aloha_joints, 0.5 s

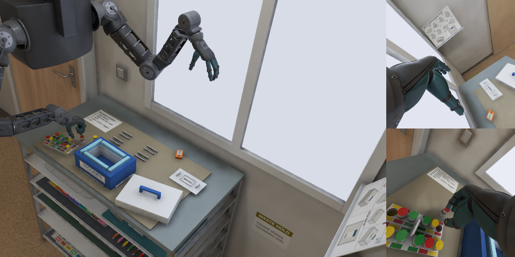R joints 22 39 -105 117 8 -37 7, 67 10 90, 0 3 -100, -8 100 3, 27, tips 14 26 124, 24 68 125, 6 68 126, -10 40 63. L joints 37 18 7 114 19 -114 1, 546 342 525, 0 0 -100, -100 0 0, 96, tips 15 12 123, 21 -106 124, 4 -106 125, -13 -107 122. Torso joints 681. Base. Camera 1332 -798 1270, -45 66 -60, 77 63 11
[0.640, 0.308, 0.129, 1.986, 0.337, -1.998, 0.010, 1.00, 0.015, 0.012, 0.123, 0.021, -0.106, 0.124, 0.004, -0.106, 0.125, -0.013, -0.107, 0.122, 0.377, 0.676, -1.826, 2.048, 0.141, -0.648, 0.115, 0.28, 0.014, 0.026, 0.124, 0.024, 0.068, 0.125, 0.006, 0.068, 0.126, -0.010, 0.040, 0.063, 0.681, 0.000, 0.000, 0.000]

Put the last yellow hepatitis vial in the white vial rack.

[0.640, 0.308, 0.130, 1.986, 0.338, -1.999, 0.011, 1.00, 0.015, 0.012, 0.123, 0.021, -0.106, 0.124, 0.004, -0.106, 0.125, -0.013, -0.107, 0.122, 0.858, 0.243, -2.091, 1.783, 0.917, -0.577, -0.379, 0.29, 0.015, 0.026, 0.124, 0.024, 0.068, 0.125, 0.006, 0.069, 0.126, -0.010, 0.040, 0.066, 0.681, 0.000, 0.000, 0.000]
